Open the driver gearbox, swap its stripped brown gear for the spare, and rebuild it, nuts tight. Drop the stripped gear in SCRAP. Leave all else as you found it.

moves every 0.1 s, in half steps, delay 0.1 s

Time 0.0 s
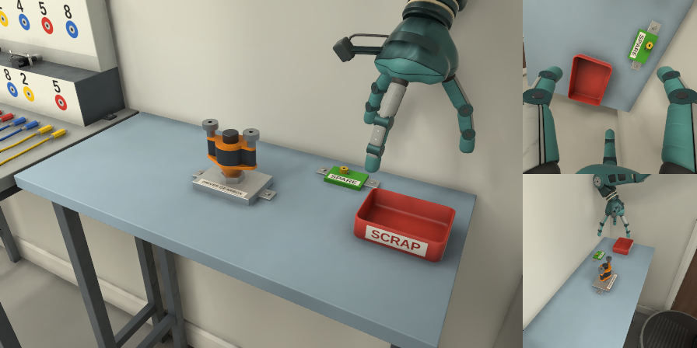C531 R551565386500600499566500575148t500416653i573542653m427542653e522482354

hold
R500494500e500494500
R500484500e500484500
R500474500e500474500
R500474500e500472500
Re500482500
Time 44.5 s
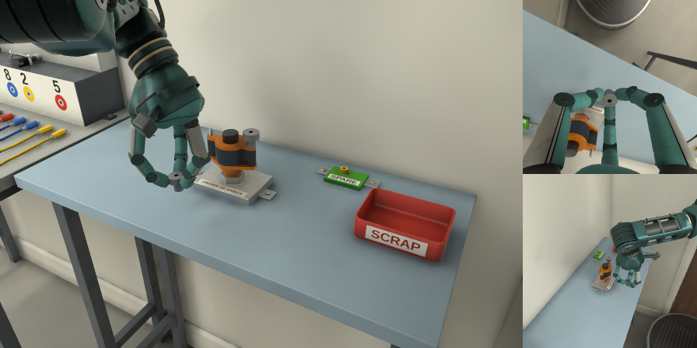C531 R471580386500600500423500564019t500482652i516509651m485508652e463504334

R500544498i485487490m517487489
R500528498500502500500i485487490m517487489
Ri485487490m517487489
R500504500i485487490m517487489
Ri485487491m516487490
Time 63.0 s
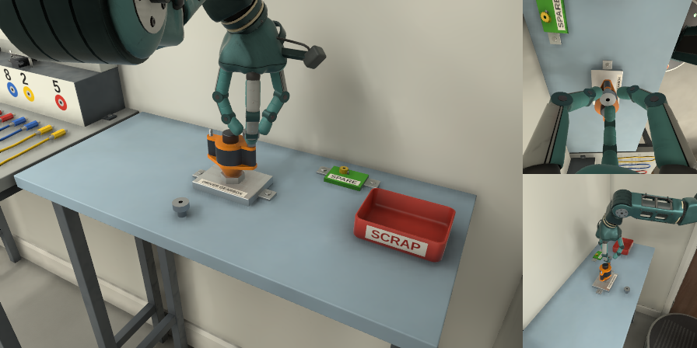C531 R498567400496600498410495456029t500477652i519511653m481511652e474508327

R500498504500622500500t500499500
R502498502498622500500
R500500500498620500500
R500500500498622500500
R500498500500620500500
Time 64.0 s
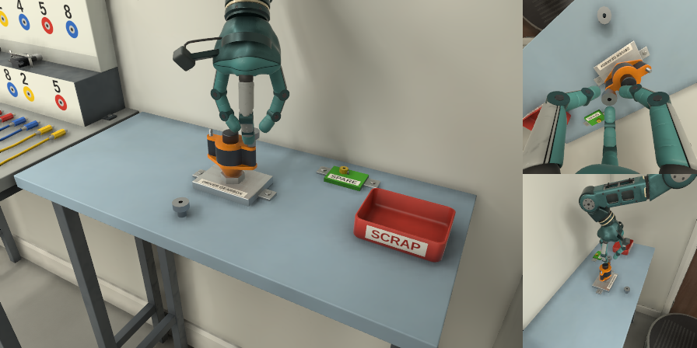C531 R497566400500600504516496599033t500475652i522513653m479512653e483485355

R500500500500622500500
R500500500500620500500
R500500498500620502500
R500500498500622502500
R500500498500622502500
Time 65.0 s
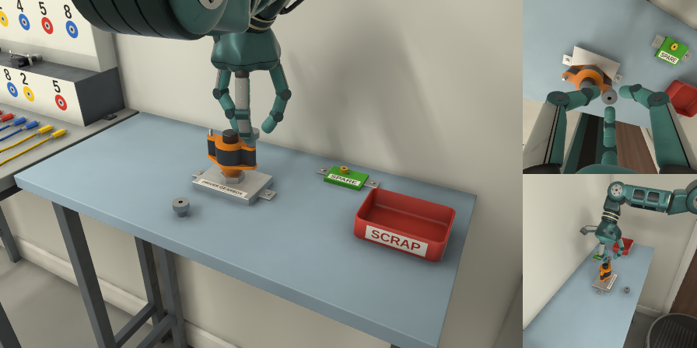C531 R498566400503600496570495429033t500475652i522513653m479512653e484504331

R500504500502606500500
R498508500502590500500
R498508502500564500500
R498504502500540500500
R500500500500518500500
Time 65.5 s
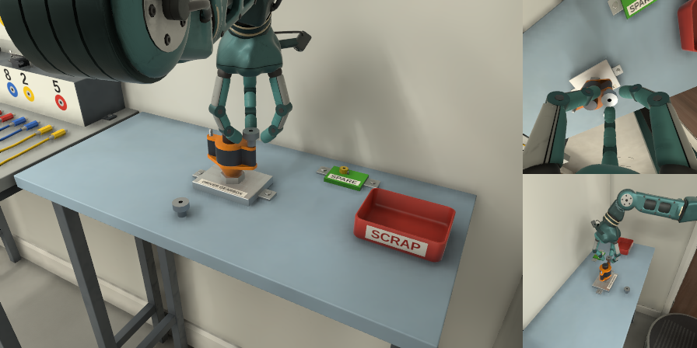C531 R498568400500600495499495400033t500475652i522513653m479512653e477509323

R500500498
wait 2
Rt500502500i497498500m503499500
R500502500t500504500i495497500m504497500
Rt500504500
R500500500500498500500t500504500i495497500m505497500
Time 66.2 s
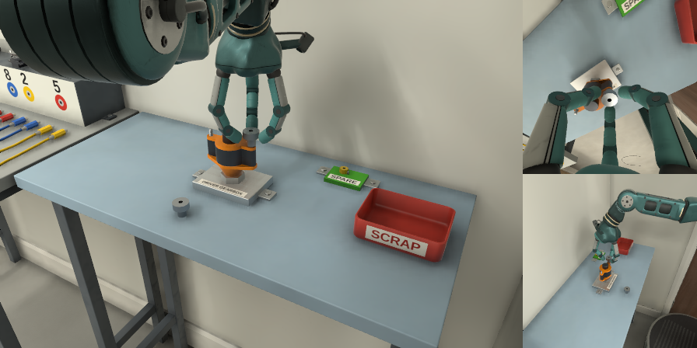C531 R498568400499600496494496400029t500477652i520511653m480511653e477509322

R500500500500494500500t500504500i495497500m505497500
R500500500500488500500t500502501i499500500m505497500
R500500500500472500500t500503499i495497498m504498498
R500500500500450500500t500509496i487492493m511493493
R500502500500418500500t500512494i483490491m515491491
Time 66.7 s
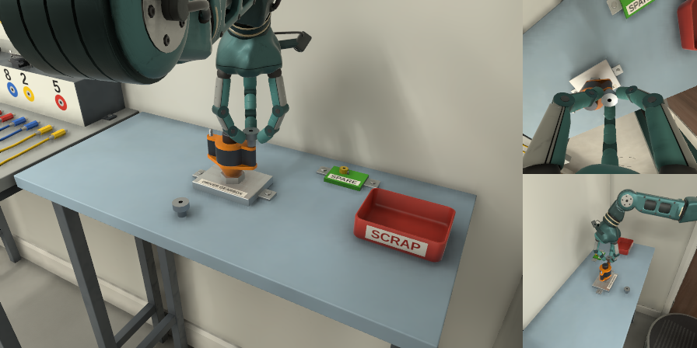C531 R498568400500600496505496400022t500480653i517510653m484509653e478509323

R500500500500394500500i484491491m514492492
R500500500500382500500i484490491m515492492
R500500500500378500500t500513493i482489489m516490490
R498498500500378500500t500515493i480488488m518489489
R498498500500378500500t500515492i479488487m519489488
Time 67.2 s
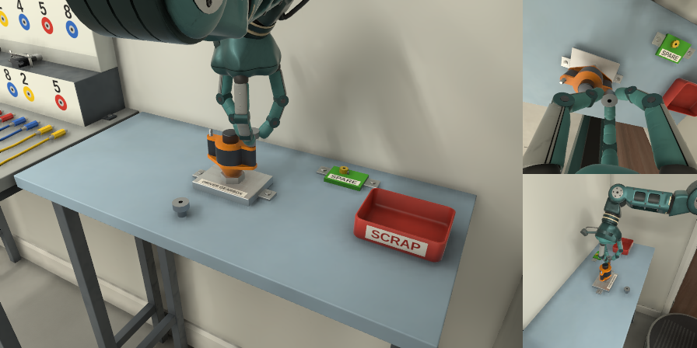C531 R498568400504600497582495443019t500481652i516509653m485508652e484504331

R498498500500378500500t500515493
R498498498500378502500
R498498498500378500500
R498498498500378500500
R498498498498378500500
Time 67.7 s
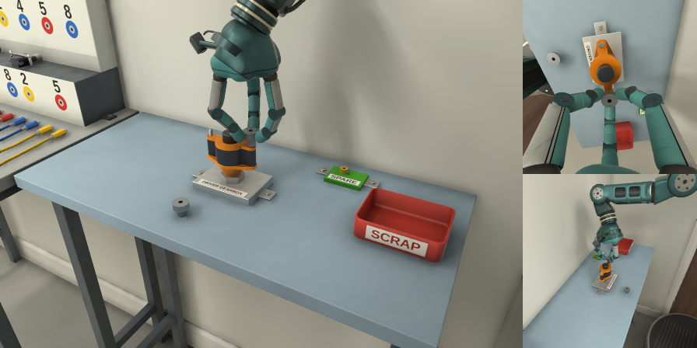C531 R498568400504600503588495548019t500481652i515509653m485508652e489491348

R498498498498378500500
R498498498500378500500
R498498498500378500500
R498498498502378498500
R498498498502378498500
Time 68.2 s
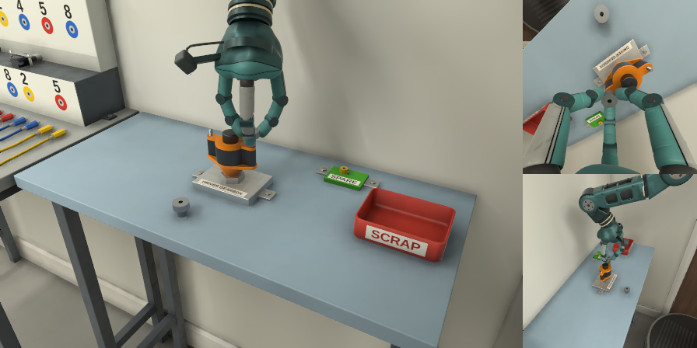C531 R498568400499600504498496600019t500482652i515509652m485509652e483484356

R498498498502378498500
R500500498502376498500
R500498498502376498500
R500498498502376498500
R500498498502376500500
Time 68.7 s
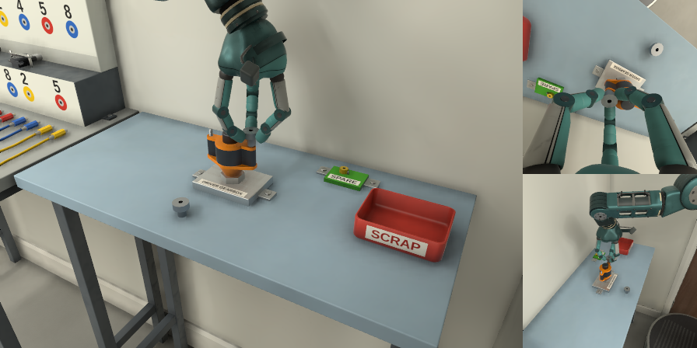C531 R498568400495600501410495544019t500482652i515509652m485509652e475498343

R500498498502378500500
R500498500504378500500
R500498500504380500500
R500498500504390500500
R500498500504406500500
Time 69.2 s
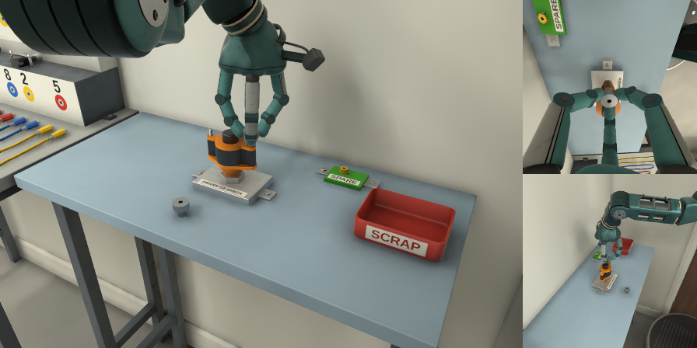C531 R498568400496600496420494440019t500481652i515509652m485509652e474508327

R500498500504444500500
R500498500504478500500
hold
Rt500510495i486492492m514492492
hold
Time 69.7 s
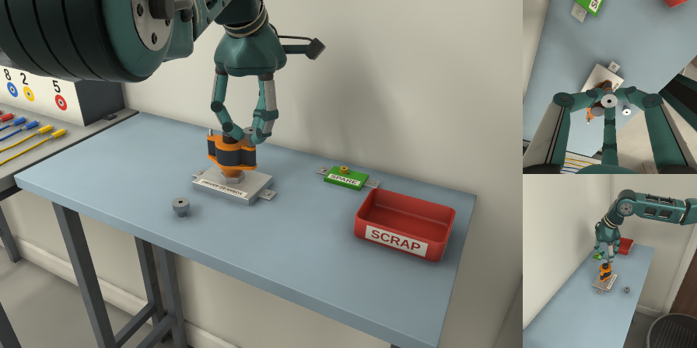C531 R498568400499600496454495411019t500481652i515509652m485509652e475509323

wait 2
R500496500
hold
Rt500511495i485492492m515491492
Rt500513494i483491490m517490490
Rt500514493i481489488m519489488
Rt500507497i490494495m510494495
R500496500500502502500t500499500i500500501m500500501
R500496500500514502500i501501500m499501500
R500496500500532500500t500499500i501501500m499501500
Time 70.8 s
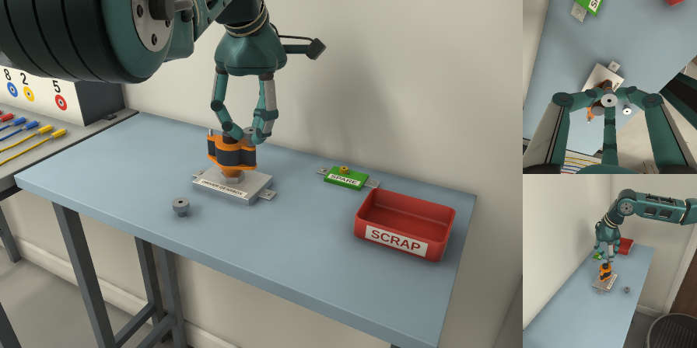C531 R498568400498600496452495412022t500480652i516509653m484509653e475509323

R498496498500558500500t500498500i501501499m499501499
R498494498498590500500t500497500i502501499m498501499
R500494500498612500500t500496500i503502500m497502500
R500498502500620500500t500497500
R500500500500622500500t500499500i503502500m497502500
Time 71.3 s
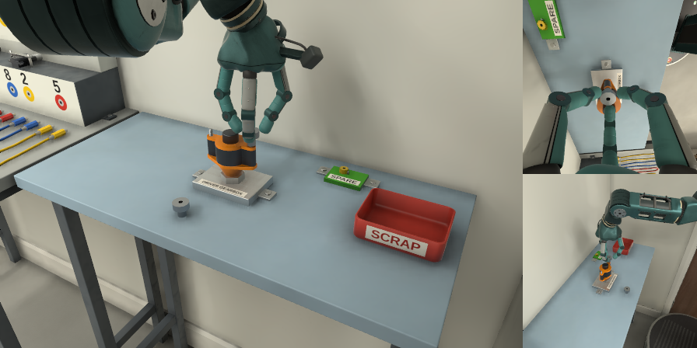C531 R498566400495600498406495466029t500476652i519511653m481511652e473507329

R500500500498622500500
R500498500498622500500
R500498500498620500500
R500500500498622500500
R500500500500622500500
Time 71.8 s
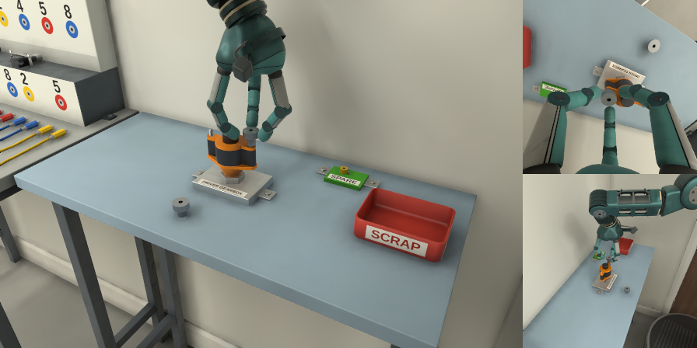C531 R497566400496600503427495568033t500475652i521512653m478513652e476497345

R500498500500620500500
R500498500498620500500
R502498500498622500500
R502500500500622500500
R502500500500622502500
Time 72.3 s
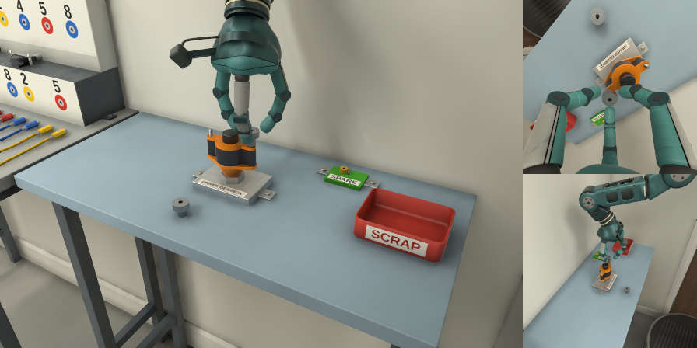C531 R498566400502600504527496596033t500475652i522512653m478513652e484484355

R500500500500622502500
R500500500500622500500
R500500498500620500500
R500500500502620502500
R500500500500620502500
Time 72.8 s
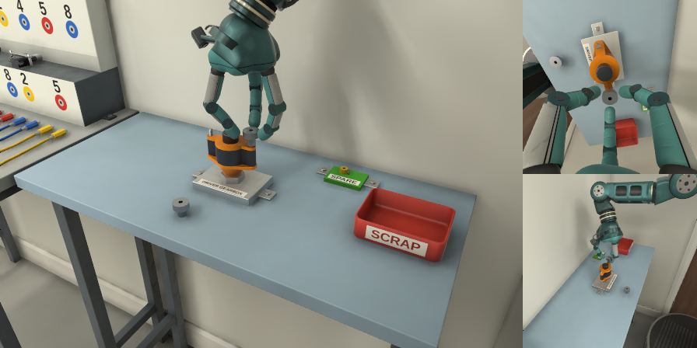C531 R498566400505600501598495520033t500475652i522512653m478513652e488493345

R500500498500622500500
R502500498500620500500
R500502498500620500500
R500502500500622500500
R498504500500614500500
